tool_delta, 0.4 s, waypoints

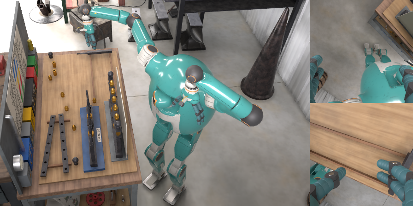R -321 1409 1779, 13 96 -25, -49 28 83, 52, tips 0 -35 145, 12 34 147, -12 34 146. L 212 1170 1030, 0 100 0, -78 0 63, 126, tips 0 75 145, 12 -74 147, -12 -74 147. Base. Camera 2446, 4 73 68, 100 -6 0

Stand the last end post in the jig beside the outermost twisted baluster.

R452608550475470540501t500499500i500500500m500501500 L500500500 B500500500
